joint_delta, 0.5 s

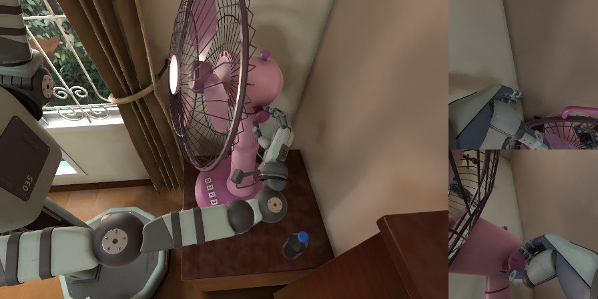R joints 78 -1 110 17 -6 -65 -48, 664 69 1105, -27 96 -7, 70 25 66, 31, tips 13 18 105, 18 62 106, 3 61 106, -11 60 103. L joints 166 2 -30 49 -57 -59 96, 543 249 1416, 39 -52 -76, -72 -69 9, 81, tips 13 10 103, 18 -89 104, 3 -89 105, -11 -90 102. Torso joints 699. Camera 544 -310 1514, 4 59 -81, 100 -8 -1

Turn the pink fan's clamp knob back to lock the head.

R499501498505500503501483t502529490i500480494m501490496r500495500 L500501500500500500500500
